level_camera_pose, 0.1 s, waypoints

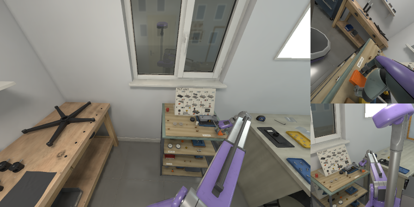R 565 741 589, 1 99 13, -100 0 5, 31, tips 16 23 122, 23 69 123, 7 69 123, -8 29 64, -17 31 57. Base. Camera 798, 0 59 81, 100 0 0
R641685397501599513400500505031t500500500i500500500m500500500r500500500l500500500 B500500500

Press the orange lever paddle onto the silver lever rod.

R641685396500599514400499505017t501520494i498487497m499491497r500500499l500500501
